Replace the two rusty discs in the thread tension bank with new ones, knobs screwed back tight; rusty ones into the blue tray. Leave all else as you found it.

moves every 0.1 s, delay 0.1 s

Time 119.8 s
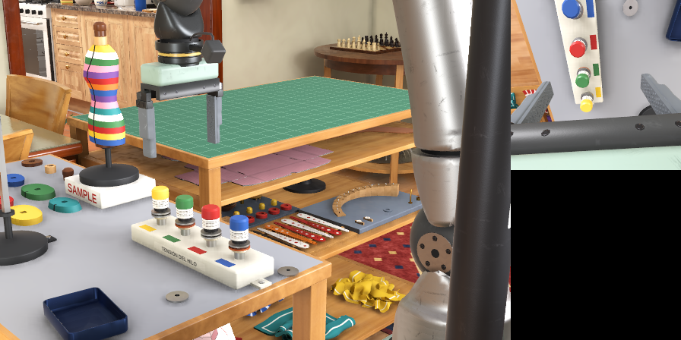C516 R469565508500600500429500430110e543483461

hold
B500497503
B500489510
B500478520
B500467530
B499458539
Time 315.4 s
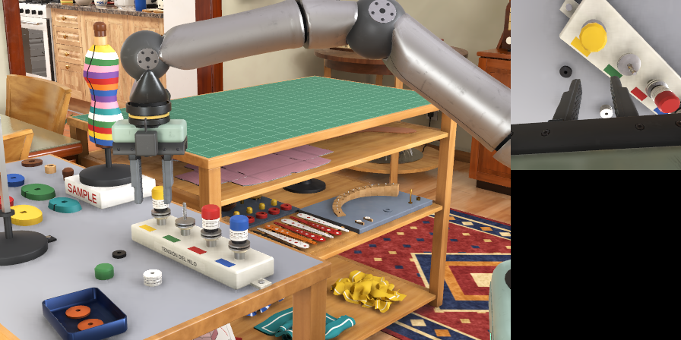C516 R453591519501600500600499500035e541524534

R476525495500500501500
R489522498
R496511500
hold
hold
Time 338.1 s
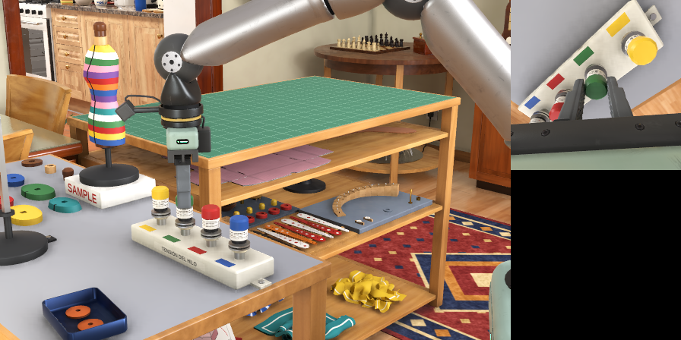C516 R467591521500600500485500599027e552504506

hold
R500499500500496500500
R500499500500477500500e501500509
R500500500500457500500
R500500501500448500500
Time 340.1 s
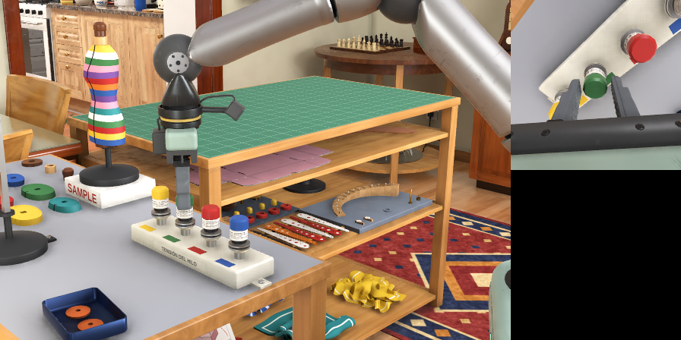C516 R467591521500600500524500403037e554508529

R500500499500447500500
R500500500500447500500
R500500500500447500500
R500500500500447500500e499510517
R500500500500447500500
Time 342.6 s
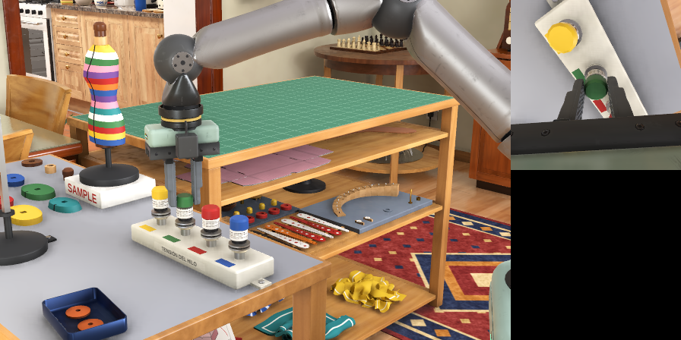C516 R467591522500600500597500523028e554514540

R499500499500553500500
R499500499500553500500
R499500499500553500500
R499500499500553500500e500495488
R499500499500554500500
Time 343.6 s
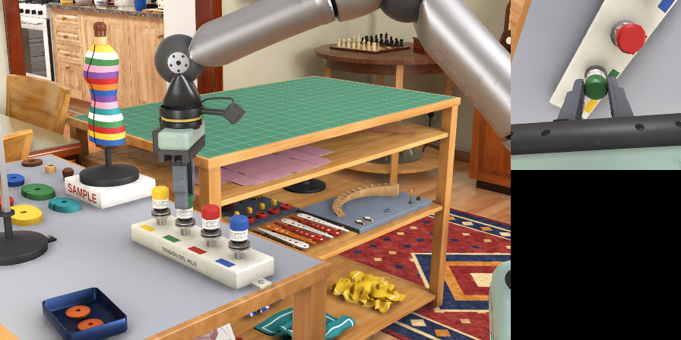C516 R468591521500600500475500403028e554506525

R498499500501553500500
R499499500501553500500
R499499500501553500500
R499499500500554500500
R499499500500554500500
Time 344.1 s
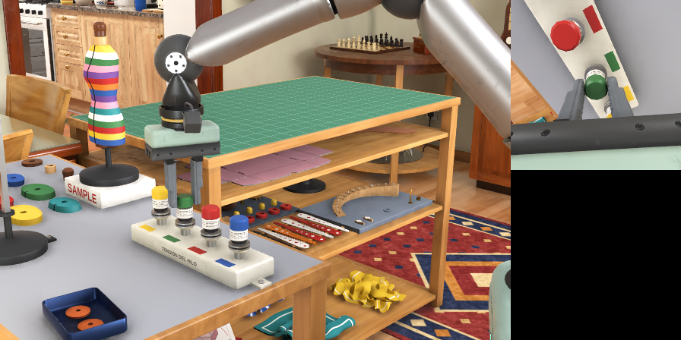C516 R467592521500600500404500471028e553505518

R499499500501553500500e498499490
R499499500501553500500
R499499500500553500500
R499499500500553500500
R499499500500553500500
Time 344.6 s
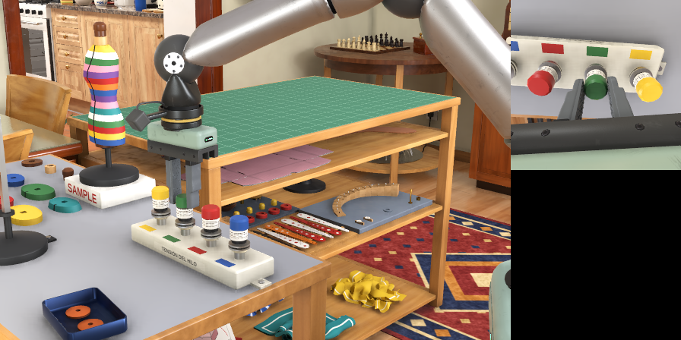C516 R467592521500600500426500567028e553504511

R499499500500550500500
R499499500500531500500
R499499500500510500500
hold
hold
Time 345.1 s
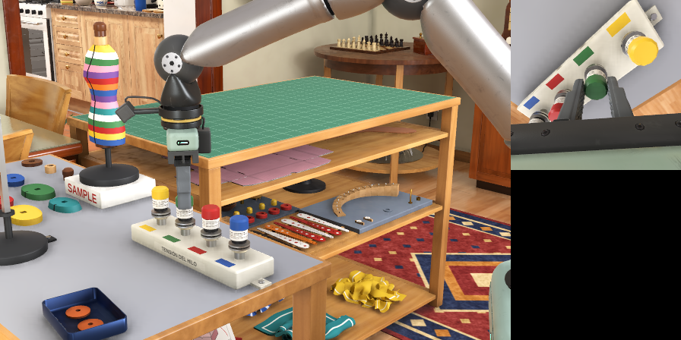C516 R467592521500600500485500599028e552504506

R499499500500499500510
R499499500500499500509
hold
hold
R501500500500488500500
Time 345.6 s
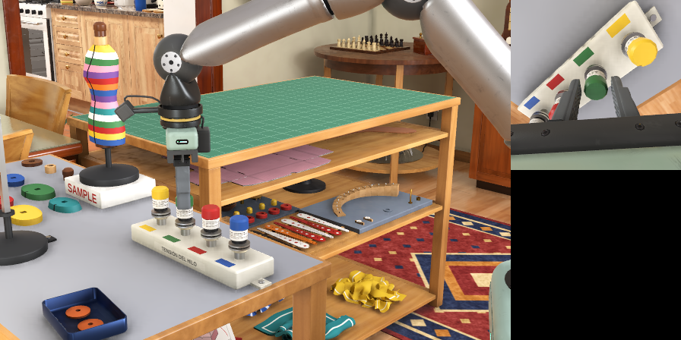C516 R467591521500600500485500599037e552504506

R501500500500466500500
R500500500500451500500
R500501500500447500500
R500500500500447500500e502501516
R500500500500447500500
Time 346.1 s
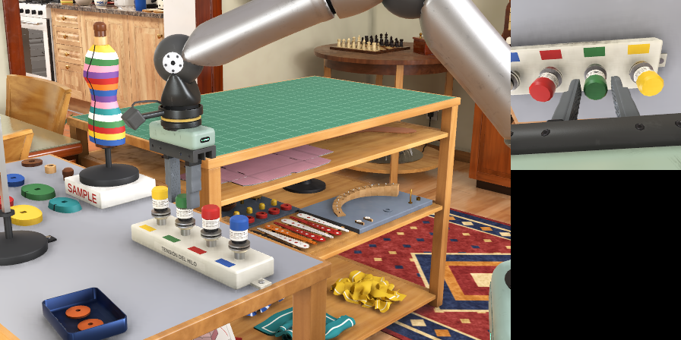C516 R467591521500600500421500561037e552504510

R500500501500447500500
R500500499500447500500
R500500500500447500500
R500500500500447500500
R500500500500447499500
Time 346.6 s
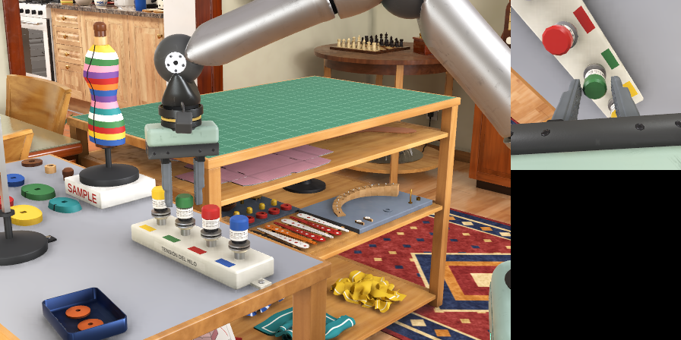C516 R467591521500600500407500464037e553505517

R500500500500447499500
R500500500500447500500e502504516
R500500500500446500500
R500500501500446500500
R500500500500447500500
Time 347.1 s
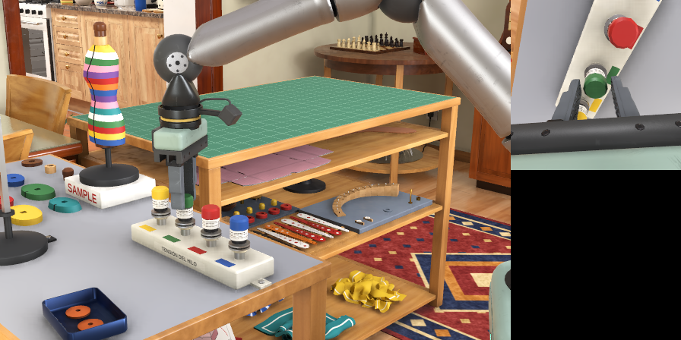C516 R467591521500600500483500401037e554507525

R501500500500447500500
R500501500500447500500
R500500500500447500500e500507516
R500500500500447500500
R500500500500447500500
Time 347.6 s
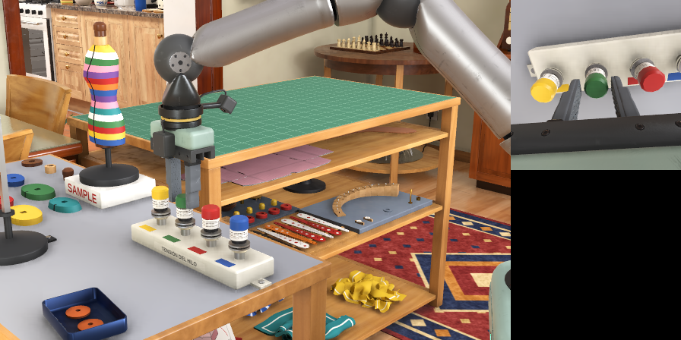C516 R467591521500600500575500434037e554509532

R500500500500447500500
R500500500500447500500
R500500500500447500500e499510515
R500500500500447500500
R500500500500447500500
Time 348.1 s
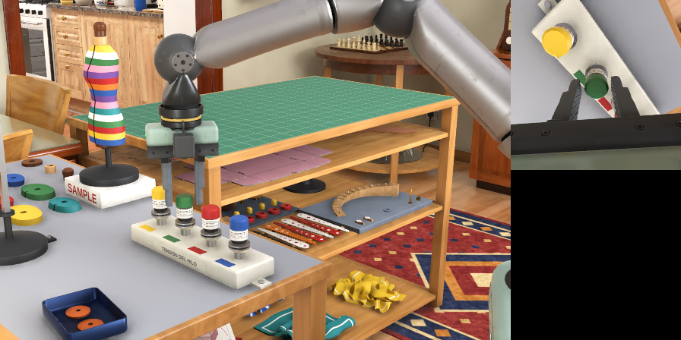C516 R467591521500600500595500530037e554514540

R500500499500447500500
R500501500500447500500e498513514
R500501501500459500500
R500500500500481500500
R500499499500495500500
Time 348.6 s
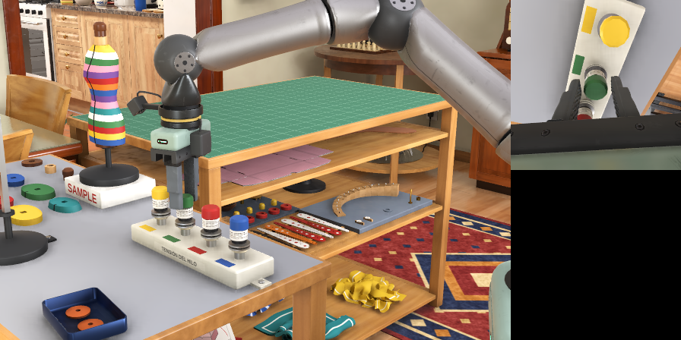C516 R467591522500600500538500593037e553520547

hold
R500501500500501500463
hold
R500500500500500500500
hold
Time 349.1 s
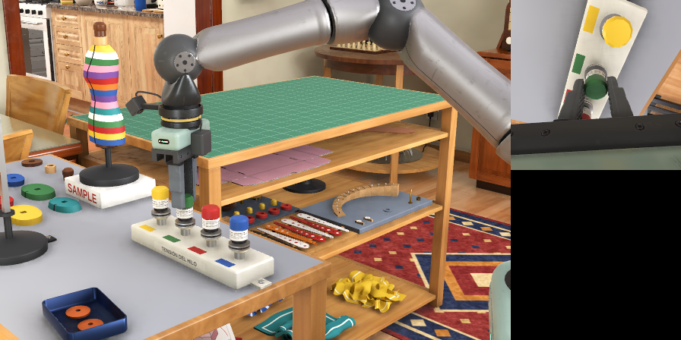C516 R467591522500600500537500593027e553520547

R500500500500512500500
R500500500500534500500
R500500500500549500500
R500500499500553500500
R499500499500553500500e500491489
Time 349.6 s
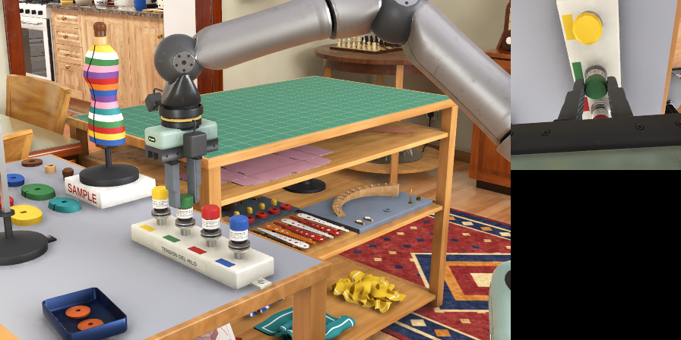C516 R467591522500600500580500560027e553517544

R499500499500553500500
R499500499500553500500
R499500499500553500500
R499500499500553500500
R499500499500553500500
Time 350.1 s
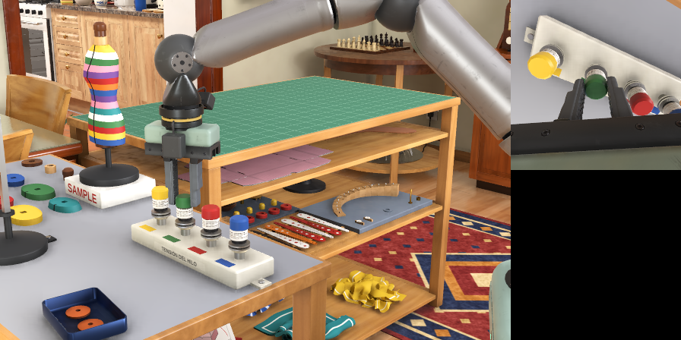C516 R467591522500600500593500463027e554511537

R499500499500554500500e499495488
R499500499500554500500
R498500499500553500500
R498500500500553500500
R498500500500553500500
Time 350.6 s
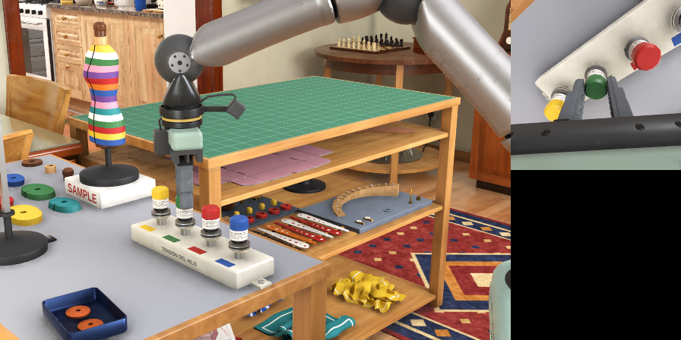C516 R468591522500600500516500401027e554508529

R498500500500553500500
R498500500500553500500
R498500500501553500500e499497489
R498499500501553500500
R498499500501554500500
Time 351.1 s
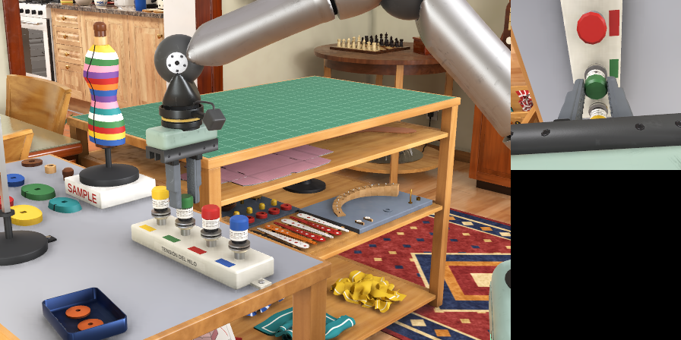C516 R468591521500600500424500435027e554505522

R499499500501554500500
R499499500500553500500
R499499500500553500500
R499499500500553500500
R499499500500553500500e498500490
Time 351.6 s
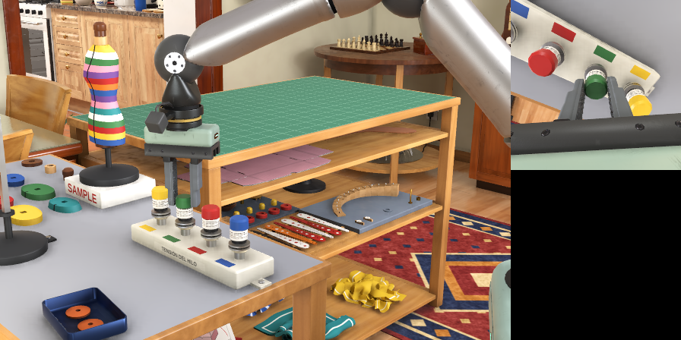C516 R467592521500600500405500532027e553504514

R499499500500553500500
R499499500500553500500
R499499500500553500500
R500499500500541500500
R500499500500520500500
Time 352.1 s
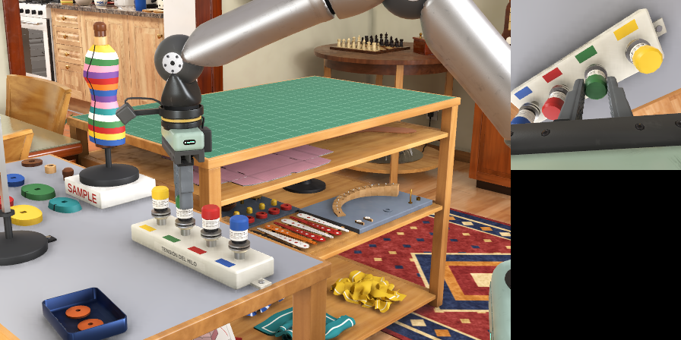C516 R467592521500600500475500597027e552504507

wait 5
R500498500
hold
hold
R500498500500500500510
hold
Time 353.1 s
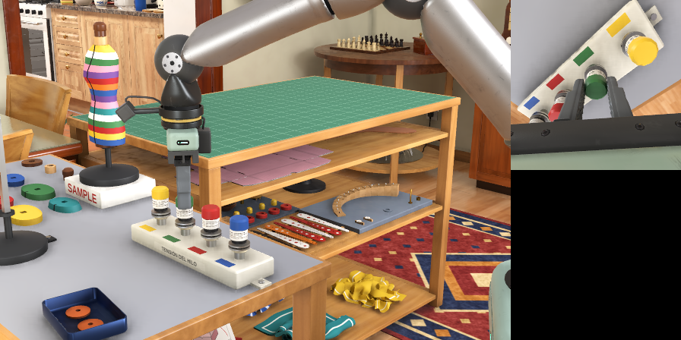C516 R467592521500600500485500599030e552504506

R500499499
hold
R500501500500487499500
R500501501500466499500
R500500500500452500500
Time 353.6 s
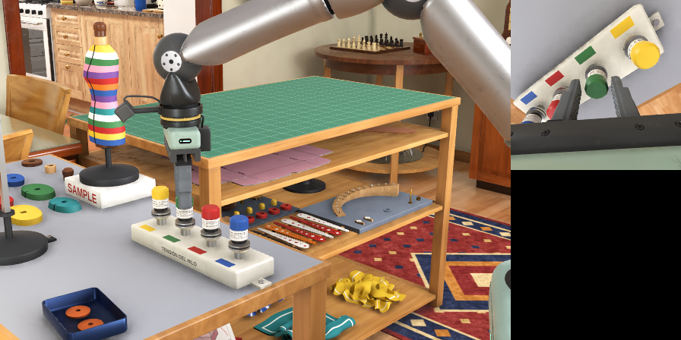C516 R467591521500600500470500595037e552504507

R500499500500447500500e504499515
R500500500500446500500
R500501501500447500500
R500500500500447500500
R500500500500447500500
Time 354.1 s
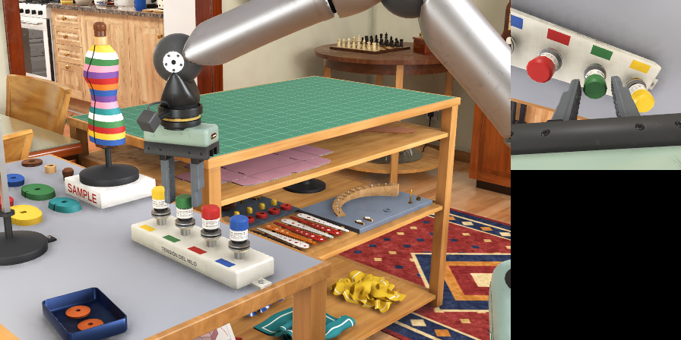C516 R467591521500600500403500525037e553504513

R500500500499447500500
R501500500500447500500
R500500500500447500500e502503515
R500500499500447500500
R500500501500447500500
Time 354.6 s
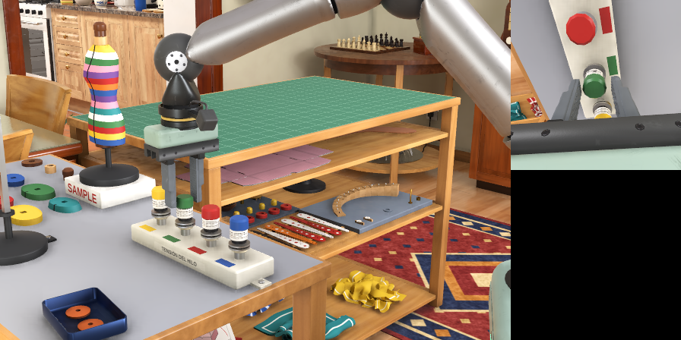C516 R467591521500600500429500430037e554505520

R500500499500447499500
R500500500500447499500
R500500500500447500500
R500500500500447500500e502506516
R500501500500446500500
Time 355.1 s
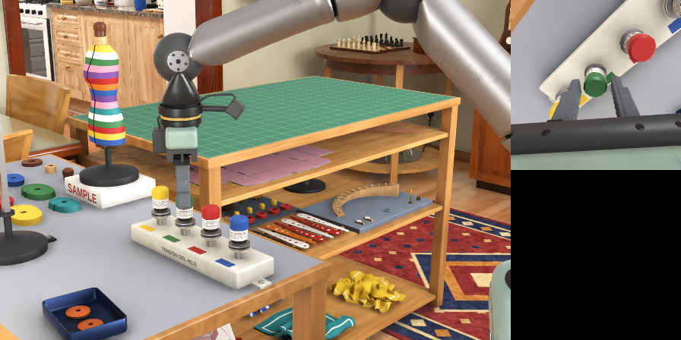C516 R467591521500600500523500403037e554507527

R500500501500447500500
R500499499500447500500
R500500500500447500500
R500500500500447500500
R500501500500447500500e499510516
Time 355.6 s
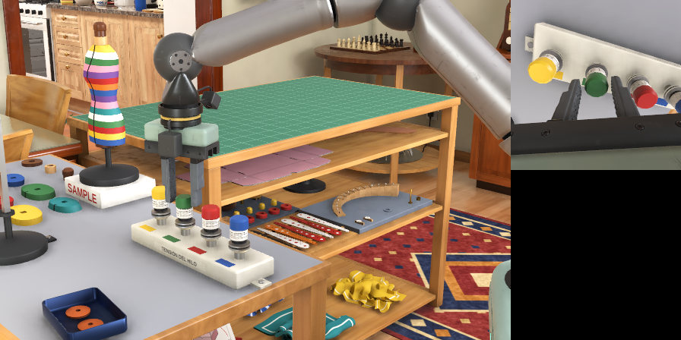C516 R467591521500600500595500470037e554511535

R500500500500447500500
R500500500500447500500
R500500499500446500500
R500501501500447500500
R500500500500447500500e499513515
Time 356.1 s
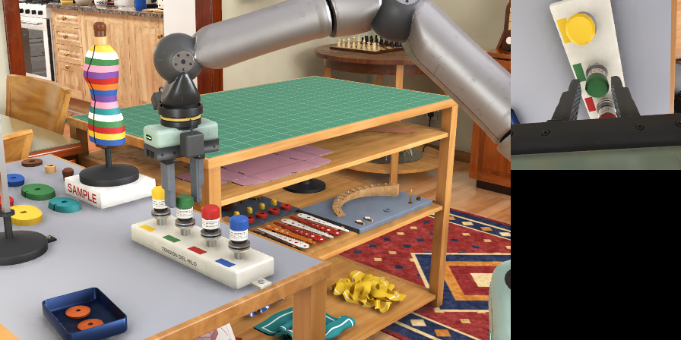C516 R467591521500600500575500566037e553516543

R500500500500459500500
R500500500500481500500
hold
hold
R500501500500500500463
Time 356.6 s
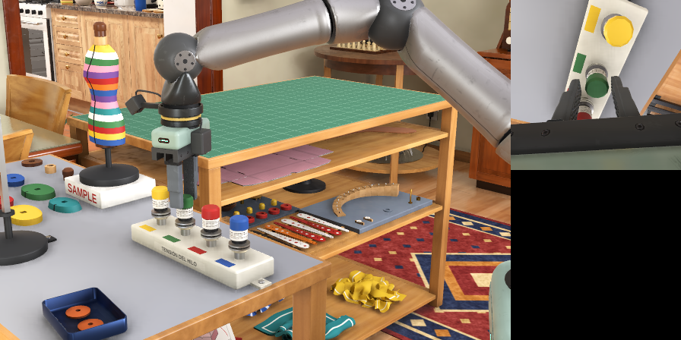C516 R467591521500600500536500593037e553520547

hold
R500500500
hold
R499500499500513500500
R499500499499534500500
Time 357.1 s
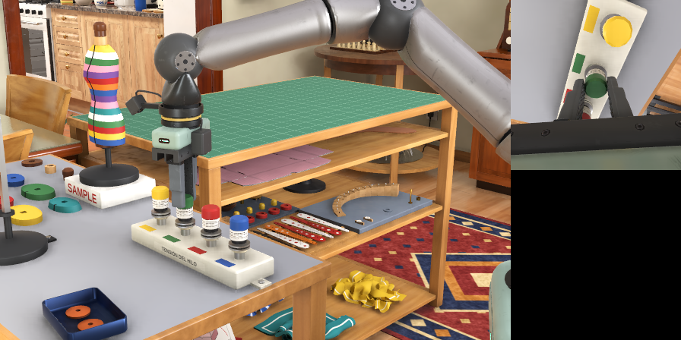C516 R467591522500600500539500592027e553520547

R499500499499549500500
R499500499500553500500
R499500499500554500500
R499500499500554500500e501491488
R499500499500554500500
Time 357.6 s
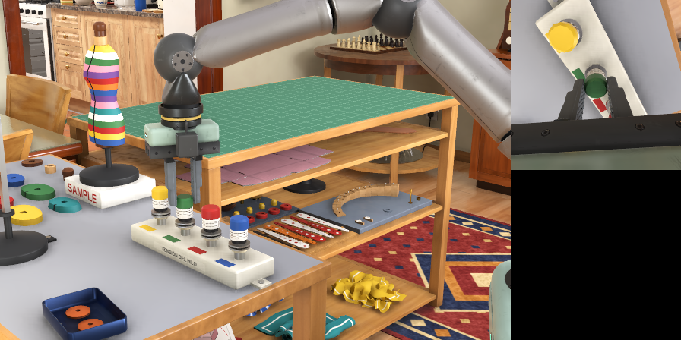C516 R467591522500600500597500524027e554514541

R499500499500554500500
R499500499500554500500
R499500499500554500500
R499500499500554500500e499494488
R499500499500554500500
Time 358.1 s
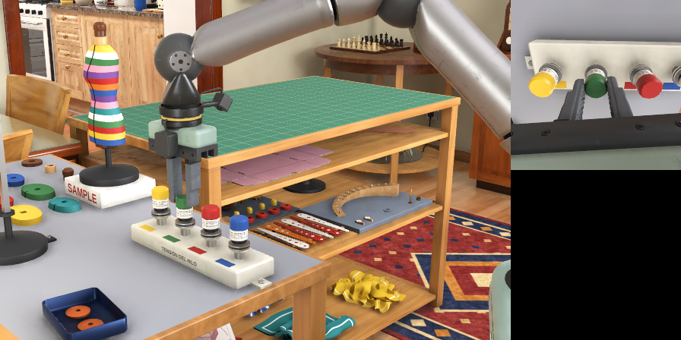C516 R467591522500600500571500429027e554509533

R499500499500554500500
R499500499500554500500
R498500499500554500500
R498500499500554500500
R498500500500554500500e499497488
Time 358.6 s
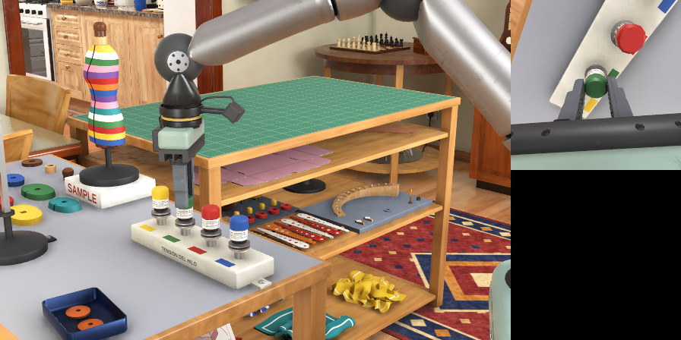C516 R468591521500600500476500403027e554506526

R499500500501554500500
R499500500501554500500
R499500500501554500500
R499500500501554500500
R499500500500554500500e499499490
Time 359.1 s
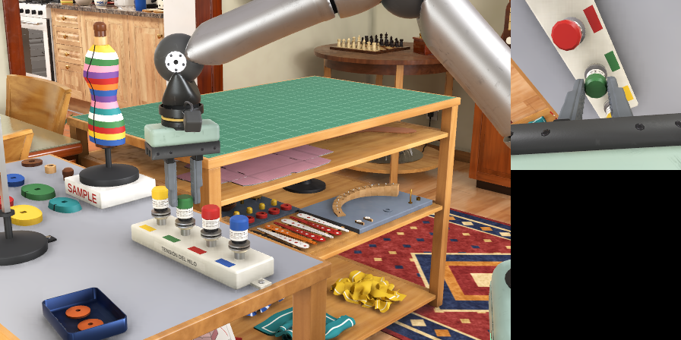C516 R467591521500600500405500470027e553505518

R499499500500554500500
R499499500500554500500
R499499500500554500500
R499499500500554500500
R499499500500554500500
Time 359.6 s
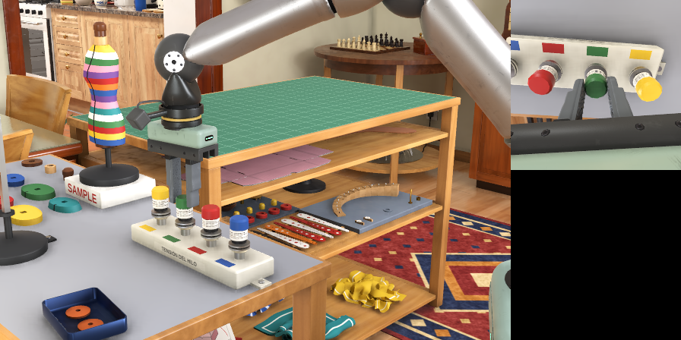C516 R467591521500600500425500566027e553504512

R499499500500554500500
R499499500500541500500
R499499500500520500500
hold
hold
